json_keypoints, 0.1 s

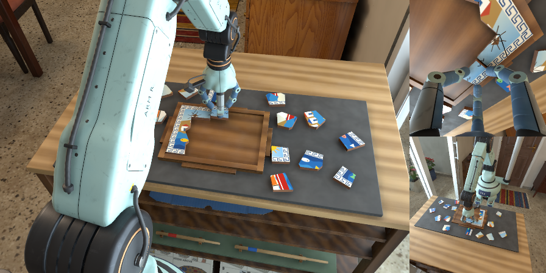R 514 -19 54, 0 1 -100, 95 31 0, 37, tips 0 -25 146, 23 12 146, -24 14 146. Base. Camera -158 -209 718, 63 22 -75, 28 -96 -5
{"arm": {"points": [513.4, -19.9, 174.3, 486.8, -28.0, 54.2, 540.7, -10.5, 54.5], "thumb": [0.0, -25.1, 146.0], "index": [22.9, 12.4, 145.8], "middle": [-24.2, 13.7, 146.3]}, "base": [0.0, 0.0, 0.000]}

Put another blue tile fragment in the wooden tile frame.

{"arm": {"points": [514.0, -19.0, 167.3, 494.1, -24.9, 47.3, 534.3, -11.9, 47.4], "thumb": [0.0, -21.2, 144.7], "index": [17.9, 10.4, 143.6], "middle": [-17.2, 9.7, 143.3]}}
